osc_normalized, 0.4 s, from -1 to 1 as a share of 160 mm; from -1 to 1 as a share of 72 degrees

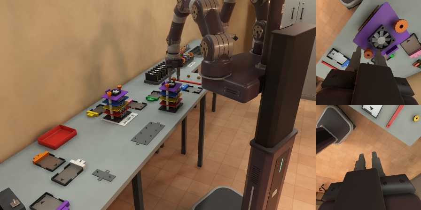R 391 -294 1067, 0 0 -100, 87 -50 0, 21. L 465 28 1018, -1 0 -100, 58 82 0, 37. Base. Camera -554 1022 1604, 67 -57 -47, -66 -75 -4

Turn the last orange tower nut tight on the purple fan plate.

[0.000, 0.000, 0.000, 0.000, 0.000, 0.000, 0.56, 0.001, -0.005, 0.000, 0.000, 0.000, 0.000, 0.57, 0.000, 0.000, 0.000]
